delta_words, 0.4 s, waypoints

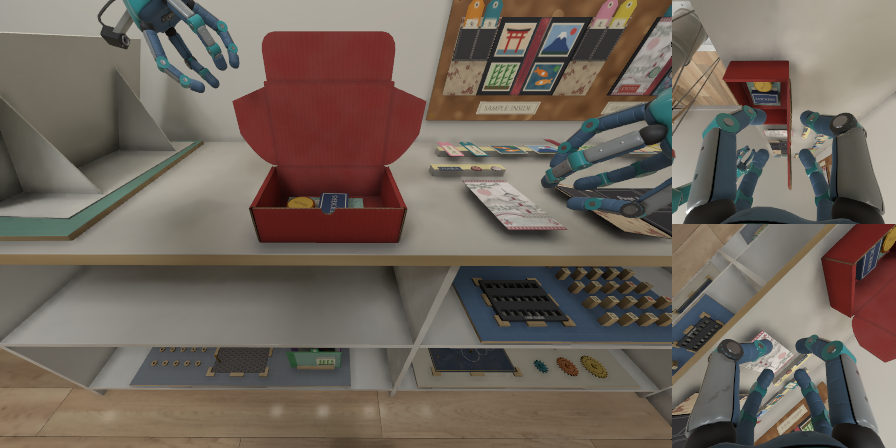R 278 123 239, -24 80 54, -5 -57 82, 38, tips 0 -26 123, 26 0 123, 0 26 123, -26 0 123. L -187 28 417, 56 83 -2, -58 40 71, 53, tips 0 33 123, 34 0 123, 0 -34 123, -34 0 123. Base. Head 0 38. Camera 1057, 0 62 79, 100 0 0

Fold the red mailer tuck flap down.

R right 0 open 1t500500500i500500500m500501500r499500500 L left 2 down 4 away 10 tipright 1 close 21t500493498i490500498m500510498r510500498 B500500500
